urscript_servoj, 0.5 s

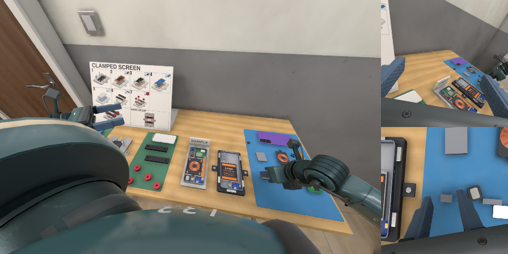R joints 58 37 -76 112 -129 70 33, 462 -65 47, 35 29 -89, 63 -77 -1, 35. L joints -39 20 73 125 126 -73 131, 258 431 250, 87 -49 -7, -48 -86 17, 110. Torso joints 432. Base. Camera 98 45 513, 61 40 -68, 55 -84 0
servoj([1.0109, 0.6512, -1.3186, 1.9461, -2.2588, 1.2288, 0.5729]) # right
rq_move(174) # right
servoj([-0.6796, 0.3547, 1.2828, 2.1761, 2.2004, -1.2680, 2.2945]) # left
rq_move(0) # left
set_torso([0.432])
set_base([0.000, 0.000, 0.0000])

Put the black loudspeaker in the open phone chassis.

servoj([0.9547, 0.7801, -1.2901, 1.8751, -2.2118, 0.9441, 0.3303]) # right
servoj([-0.6797, 0.3543, 1.2822, 2.1765, 2.1996, -1.2675, 2.2945]) # left
